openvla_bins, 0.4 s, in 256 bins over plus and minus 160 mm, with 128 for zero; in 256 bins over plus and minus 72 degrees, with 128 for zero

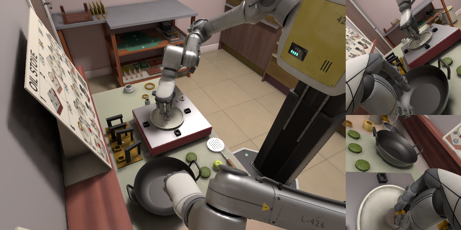R -22 -14 876, -1 72 70, -34 65 -68, 5, tips 17 40 134, 26 60 135, 7 63 135, -11 47 60. L 21 219 553, -10 58 81, 42 76 -49, 26, tips 15 -30 134, 25 -71 135, 7 -72 135, -11 -43 71. Base. Camera 699, 1 -72 -69

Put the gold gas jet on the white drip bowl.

127 131 131 128 128 128 0 128 128 128 128 128 128 128 128 128 128 128 128 128 128 128 128 128 128 64 128 128 128 128 128 128 128 128 128 128 128 128 128 128 128
